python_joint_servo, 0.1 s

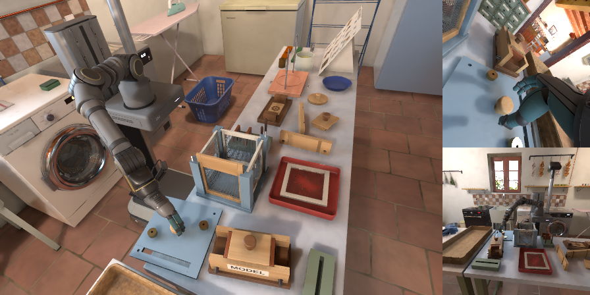R joints 79 73 53 68 -59 22 2, 506 -431 58, 9 -4 -99, 90 -42 10, 58, tips 13 4 104, 20 74 105, 5 75 105. Torso joints 571. Base. Camera 831 -668 659, -37 64 -67, 90 42 -10
arm.servo_j([1.374, 1.274, 0.921, 1.182, -1.023, 0.386, 0.027])
arm.gripper.move(0.058)
arm.move_thumb(0.013, 0.004, 0.104)
arm.move_index(0.020, 0.074, 0.105)
arm.move_middle(0.005, 0.075, 0.105)
torso.move(0.571)
base.move(0.000, 0.000, 0.000)

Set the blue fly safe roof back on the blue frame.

arm.servo_j([1.362, 1.330, 0.897, 1.159, -1.033, 0.346, 0.008])
arm.gripper.move(0.048)
arm.move_thumb(0.013, 0.009, 0.104)
arm.move_index(0.020, 0.068, 0.105)
arm.move_middle(0.005, 0.070, 0.105)
